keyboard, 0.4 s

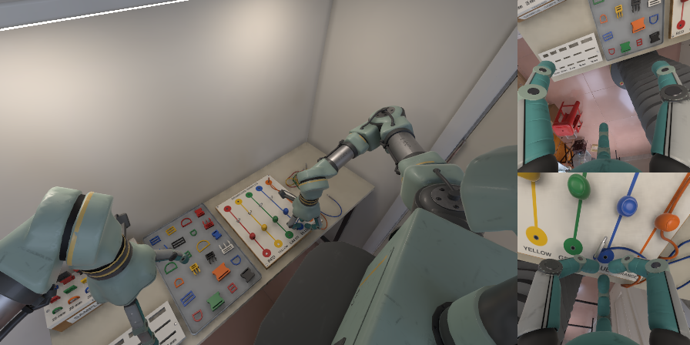R 151 738 440, 0 100 0, 89 0 46, 16, tips 0 -16 133, 14 8 133, -14 8 133. L -206 467 136, 0 100 0, 62 0 78, 142, tips 0 82 147, 71 -41 147, -71 -41 147. Base. Camera 1537, 0 73 69, 100 1 0

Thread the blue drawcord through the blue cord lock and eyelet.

R> a4 f4 w1 q3 x1
